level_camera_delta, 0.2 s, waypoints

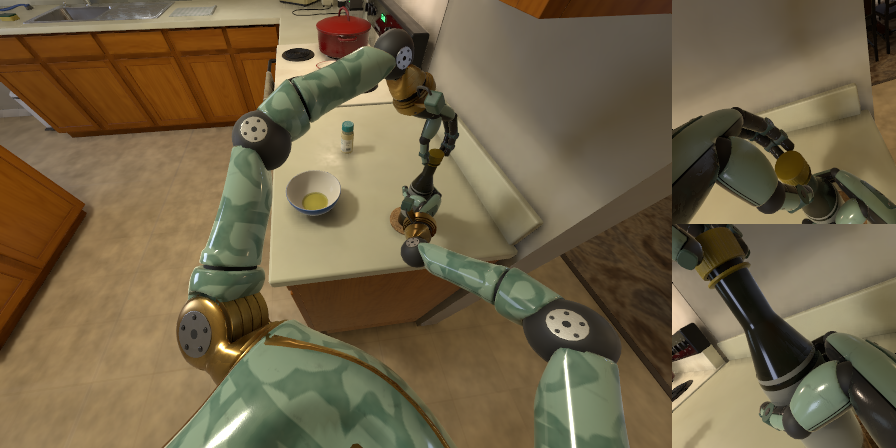R 189 403 389, -29 24 93, 95 0 30, 15, tips 13 21 102, 18 51 103, 3 46 103. L 195 284 362, 17 95 -25, -83 0 -55, 38, tips 12 -14 104, 20 -64 105, 5 -65 105. Camera 1428, 0 82 57, 100 0 0

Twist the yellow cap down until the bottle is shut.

R500505500500500500485t500526492i499485495m502491495 L500500501500470500501t500500500i500499500m500500500
